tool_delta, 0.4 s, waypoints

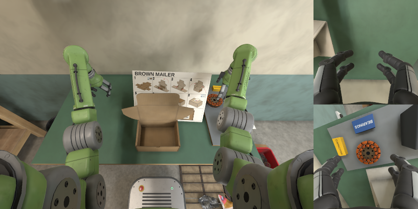R 390 566 514, 3 100 9, -25 10 -96, 118, tips 19 -67 147, 18 67 147, -18 67 147, -18 -67 147. L -311 532 464, -1 99 14, -100 0 -1, 59, tips 18 38 147, 18 -38 146, -18 -38 146, -18 37 146. Base. Head 0 54. Camera 702, 0 81 58, 100 0 0

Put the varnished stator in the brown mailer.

R500510598490500501501t500500500i500501500m500500500r500500500 L499500501500500500501t500500500i500500500m500500500r500500500 B500500500
